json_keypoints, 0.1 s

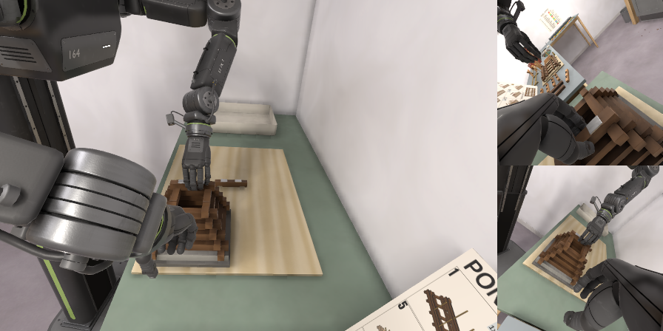R 424 -380 241, 0 0 -100, 0 100 0, 28, tips 13 19 105, 18 60 106, 3 59 105, -11 60 102, -23 61 92. L 377 -87 158, 2 0 -100, -13 99 0, 13, tips 13 -25 105, 18 -50 106, 3 -51 105, -10 -50 102, -24 -46 92. Base. Camera 557 -619 556, -7 85 -52, 99 13 8
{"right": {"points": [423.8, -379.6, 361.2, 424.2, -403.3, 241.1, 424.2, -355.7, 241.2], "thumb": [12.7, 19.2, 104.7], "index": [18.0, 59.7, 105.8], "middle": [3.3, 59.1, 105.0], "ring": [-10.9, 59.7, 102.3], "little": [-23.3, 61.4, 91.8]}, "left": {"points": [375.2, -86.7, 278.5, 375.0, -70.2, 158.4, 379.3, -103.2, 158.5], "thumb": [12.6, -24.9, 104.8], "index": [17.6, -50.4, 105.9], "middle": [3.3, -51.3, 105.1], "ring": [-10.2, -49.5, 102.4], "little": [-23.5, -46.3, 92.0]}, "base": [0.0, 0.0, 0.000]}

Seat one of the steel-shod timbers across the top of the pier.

{"right": {"points": [424.0, -379.5, 361.2, 424.5, -403.0, 241.2, 424.4, -355.7, 241.3], "thumb": [12.9, 19.9, 104.7], "middle": [3.3, 59.3, 105.8], "ring": [-10.9, 59.8, 102.3], "little": [-23.3, 60.7, 91.8]}, "left": {"points": [375.2, -86.8, 277.9, 374.9, -70.4, 157.8, 379.3, -103.2, 157.9], "thumb": [12.6, -23.9, 104.8], "index": [17.6, -51.4, 105.8], "middle": [3.3, -51.1, 105.5], "ring": [-10.2, -50.5, 102.4], "little": [-23.5, -46.2, 92.0]}, "base": [-0.1, 0.0, 0.000]}
